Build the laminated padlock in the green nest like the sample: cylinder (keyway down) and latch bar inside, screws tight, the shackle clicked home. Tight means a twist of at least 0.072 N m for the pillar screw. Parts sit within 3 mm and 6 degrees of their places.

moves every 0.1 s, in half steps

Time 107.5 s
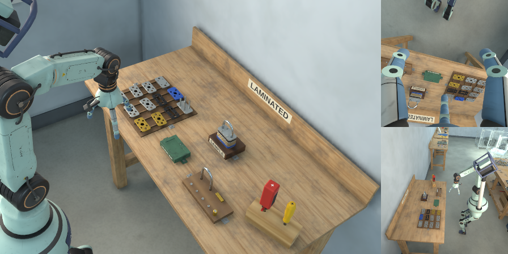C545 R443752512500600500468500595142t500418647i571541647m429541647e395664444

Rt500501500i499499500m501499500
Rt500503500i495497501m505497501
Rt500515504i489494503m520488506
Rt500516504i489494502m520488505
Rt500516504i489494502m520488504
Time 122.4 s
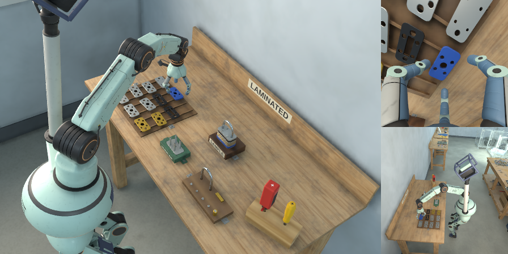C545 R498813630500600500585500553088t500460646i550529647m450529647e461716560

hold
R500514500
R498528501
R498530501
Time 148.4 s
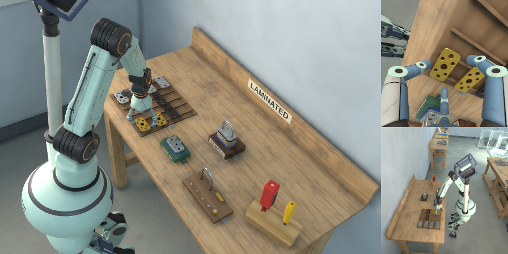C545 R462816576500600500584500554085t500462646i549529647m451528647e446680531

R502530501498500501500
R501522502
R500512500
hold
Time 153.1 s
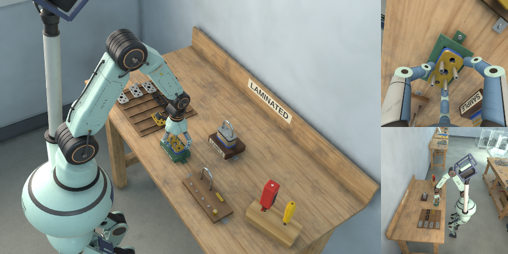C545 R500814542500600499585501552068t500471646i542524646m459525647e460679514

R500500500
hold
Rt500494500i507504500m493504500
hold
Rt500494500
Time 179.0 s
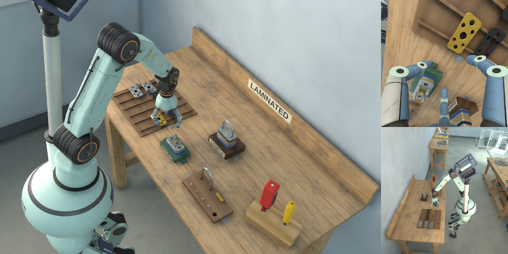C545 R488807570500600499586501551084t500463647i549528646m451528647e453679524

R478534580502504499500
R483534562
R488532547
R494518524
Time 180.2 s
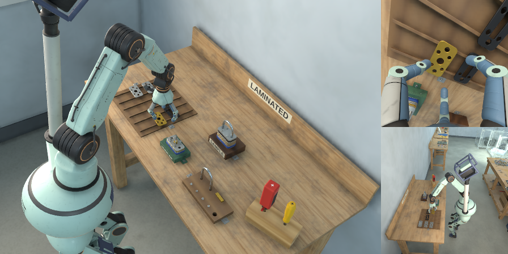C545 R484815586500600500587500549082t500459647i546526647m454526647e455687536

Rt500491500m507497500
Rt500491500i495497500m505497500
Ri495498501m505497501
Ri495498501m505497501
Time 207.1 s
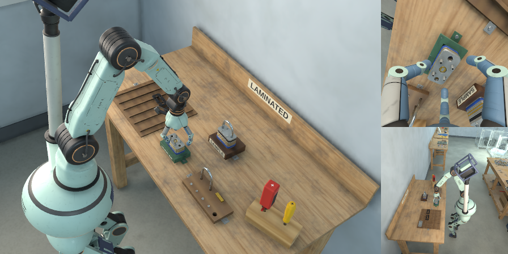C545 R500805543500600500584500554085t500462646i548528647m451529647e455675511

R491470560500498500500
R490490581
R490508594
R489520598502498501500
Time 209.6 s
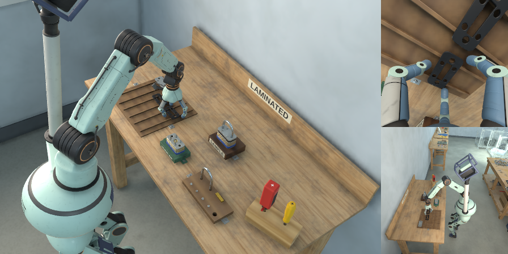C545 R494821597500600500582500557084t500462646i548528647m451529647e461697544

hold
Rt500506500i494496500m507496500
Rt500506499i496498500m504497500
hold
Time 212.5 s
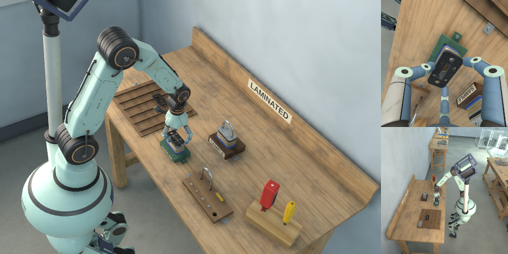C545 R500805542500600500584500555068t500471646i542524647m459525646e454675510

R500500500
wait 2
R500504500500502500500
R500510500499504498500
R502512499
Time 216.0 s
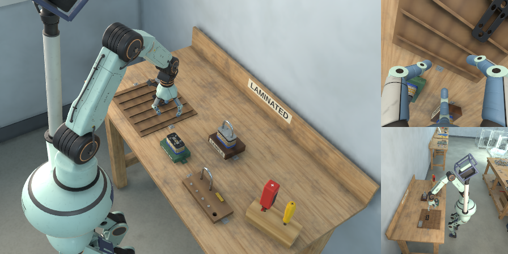C545 R488807587500600499585500553084t500463646i549528647m451528647e455685533

R474516596
R473516594
R474516588502498499500
R477518578
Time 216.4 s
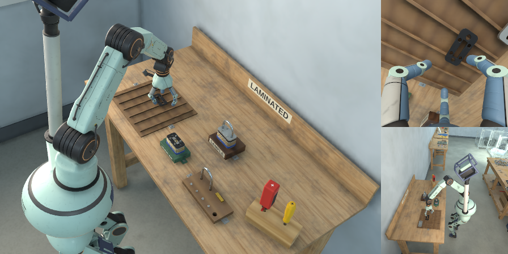C545 R483810606500600499585501553084t500463646i549528647m451528647e454694546

R483522562
R487522545
R494514524
hold
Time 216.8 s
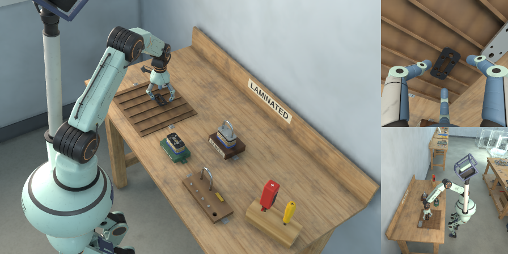C545 R480814618500600499584500554084t500463646i549528647m451528647e453700553

R500500500
hold
hold
R500516500
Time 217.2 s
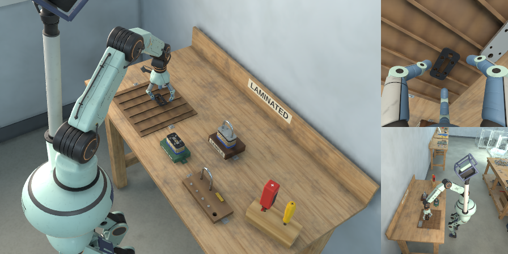C545 R480815618500600500584500554084t500463646i549528647m451528647e453700553

R500530500
R500532500
R500524500
hold
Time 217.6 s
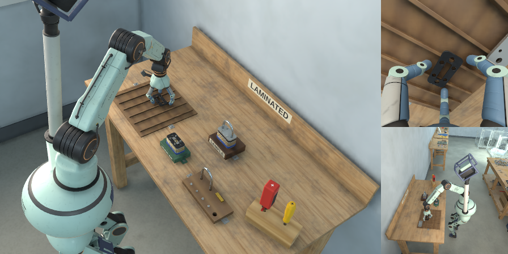C545 R480821618500600500584500554084t500463646i549528647m451528647e454703555

R500504500
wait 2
Rt500505500i493496500m507496500
hold
Rt500505500i493496500m507496500
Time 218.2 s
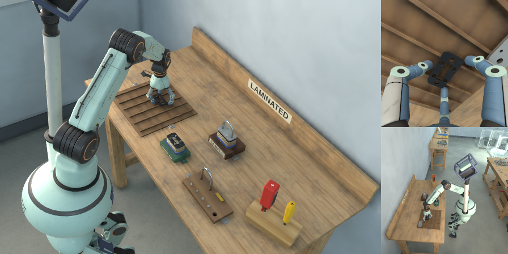C545 R480821618500600500584500554075t500466646i545525647m455526647e454704555

Rt500506500i496498500
Rt500504500
Rt500505500i497499500m502499500
Rt500506500i496498500m504498500
Ri494496499m505496500
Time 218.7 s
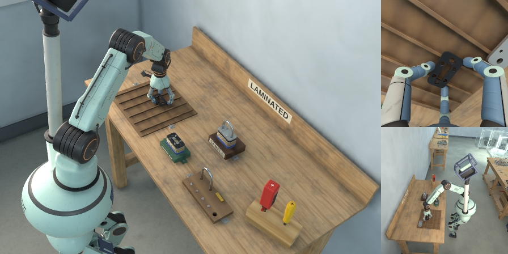C545 R480821618500600500584500554069t500470647i542525647m458525647e454703555

Rt500507499i494495499
Rt500507498m505495500
Rt500507497i495494499m505494499
hold
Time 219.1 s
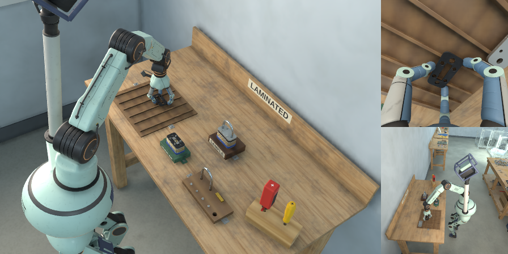C545 R480821618500600500584500554068t500471647i541525647m458525647e454703555

R500498500
R502484491
R506468476
R512464453
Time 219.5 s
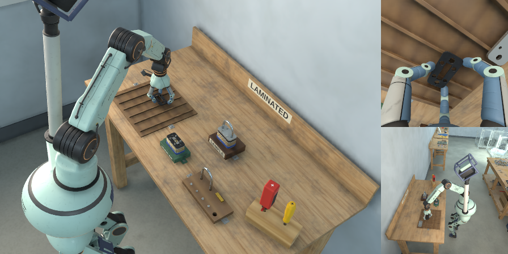C545 R480818616500600500584500554068t500471647i541524646m459524647e454700553

R520470435
R524474419
R526476410
R526478404
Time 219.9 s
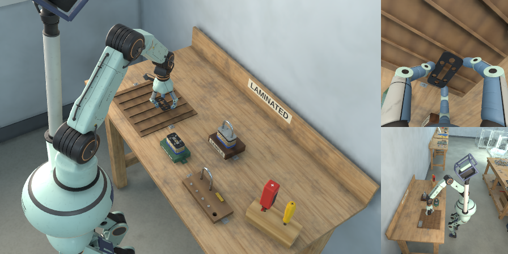C545 R485812599500600500584500554068t500471647i541524646m459524647e455690541

R528478404
R528478404
R528478402
R528478402
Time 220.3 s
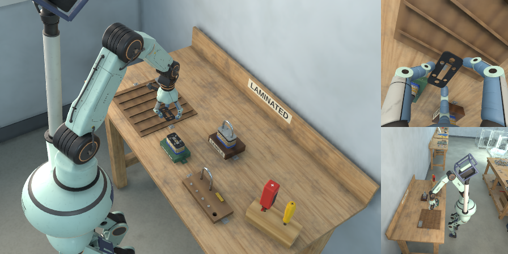C545 R490807578500600500584500554068t500471647i541524646m459524647e455682528

R528480404
R528480404
R527480406
R526486410
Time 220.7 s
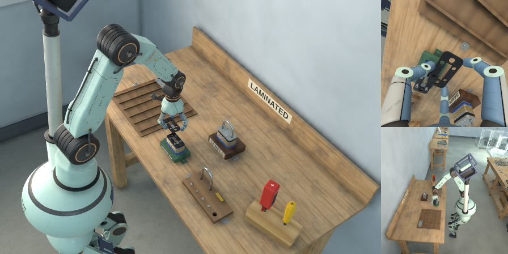C545 R496802557500600501584500554068t500471647i541524646m459524647e453676516

R524494419
R517508440
R512520460
R507518480
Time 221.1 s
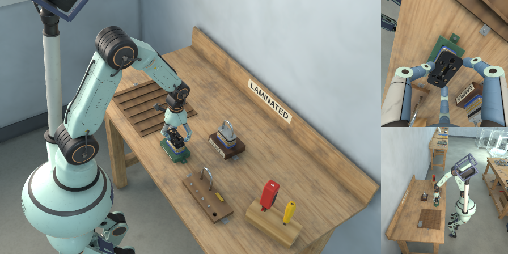C545 R500804543500600500584500554068t500471647i541524646m459524647e454675510

hold
hold
hold
R500504500
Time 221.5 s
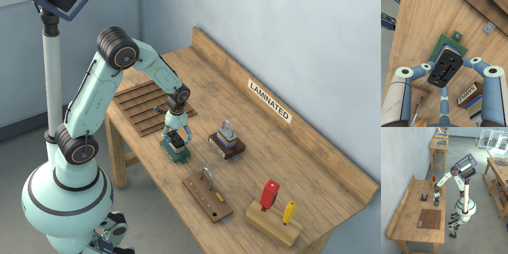C545 R500805542500600500584500554068t500471647i541524646m459524647e454675511

R502510501
R502514501
R501512502
R500506500
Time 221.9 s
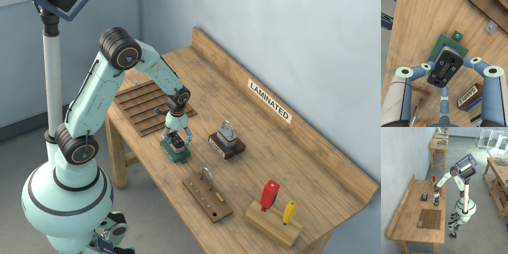C545 R500807542500600500584500554068t500470647i541524646m459524647e456676512

hold
R500500500
hold
Rt500494500i506504500m494504500
Rt500495499i507504500m493504500
hold
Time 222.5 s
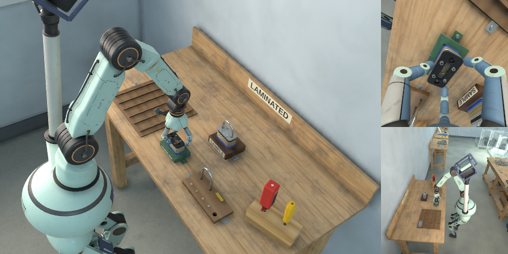C545 R500807542500600500584500554075t500467647i545526647m455526647e456676512

Rt500495500i504502500m496502500
Rt500497500i501500500m499500500
Rt500499500i500499500m501500500
Ri499499500
Rt500501500
hold
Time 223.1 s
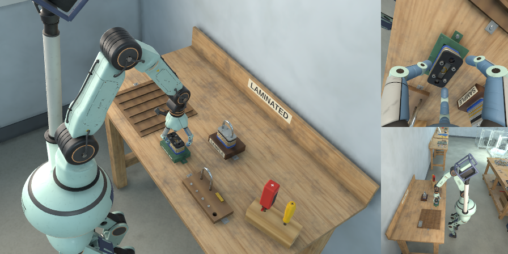C545 R500807542500600500584500554081t500464646i547527646m453528647e456676512

hold
Rt500498501i501501500m499500500
Rt500490503i507504502m493503502
Rt500471504i515509502m488506502
Rt500462501i517510501m480511500
Rt500468498i516510499m486508500
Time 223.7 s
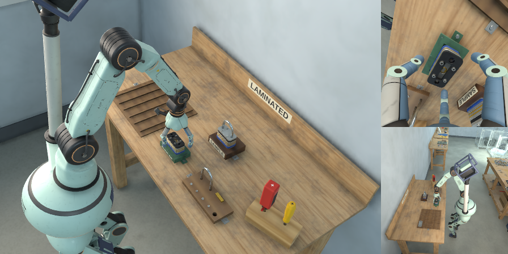C545 R500807542500600500584500554117t500438651i560535649m441534649e456676512

Ri511506498m489507498
Rt500491497m494504498
Rt500495498i502501499m497502499
Rt500495499
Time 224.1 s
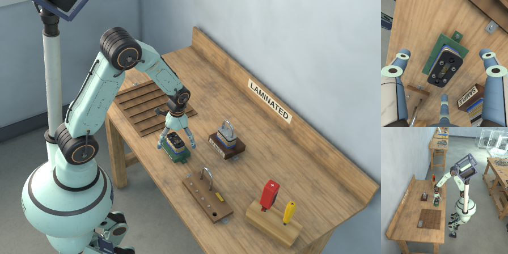C545 R500807542500600500584500554142t500419647i571541647m430541647e456676512

Rt500498500
R506496490t500513500i490494500m510494500
R518488475t500514500i489494500
R534486456i490494500m509495500
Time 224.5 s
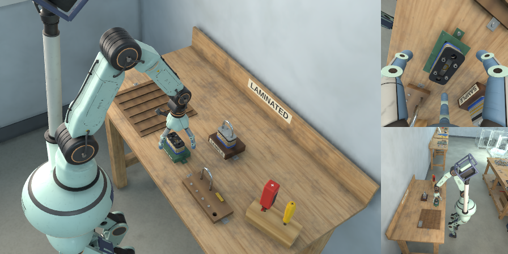C545 R502806540500600500584500554129t500427647i563536647m437536647e456676510

R546496440t500507499i491495499m509495499
R557506427500502500500t500506500i490495500m509495500
R561510420t500506500i490494500m510494500
R562512415499502498500t500506500i489494500m510494500
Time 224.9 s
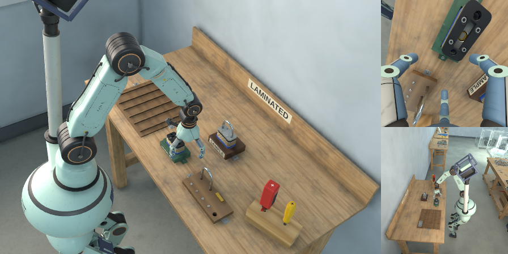C545 R513807525500600501585500553108t500436647i552530647m447531647e461677505

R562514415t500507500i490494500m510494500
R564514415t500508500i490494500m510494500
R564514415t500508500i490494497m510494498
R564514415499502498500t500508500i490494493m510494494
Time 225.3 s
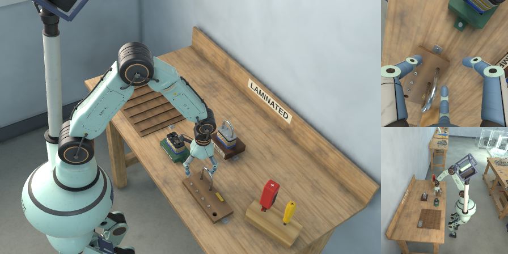C545 R527810506500600501585500553084t500444647i540523646m459524646e469681499

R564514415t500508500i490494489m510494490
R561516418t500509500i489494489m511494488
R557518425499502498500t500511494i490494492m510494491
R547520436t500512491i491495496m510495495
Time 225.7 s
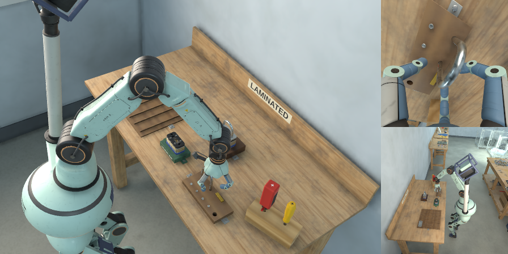C545 R540813488500600501586499551055t500456646i527515634m473516634e478688492

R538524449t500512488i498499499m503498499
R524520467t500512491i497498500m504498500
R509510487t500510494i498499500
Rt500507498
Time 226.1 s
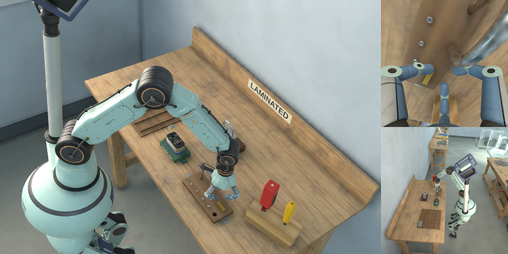C545 R545817480501600501586499551038t500471633i522513633m478513633e483693488

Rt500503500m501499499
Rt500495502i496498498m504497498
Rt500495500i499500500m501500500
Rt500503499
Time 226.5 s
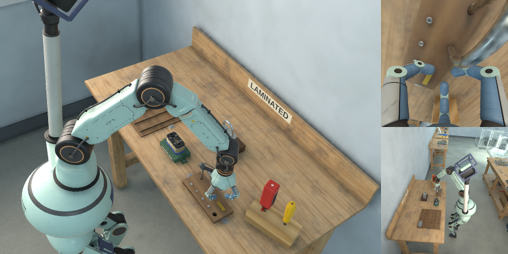C545 R545817480501600501586499551034t500470634i519511632m481511632e483692488

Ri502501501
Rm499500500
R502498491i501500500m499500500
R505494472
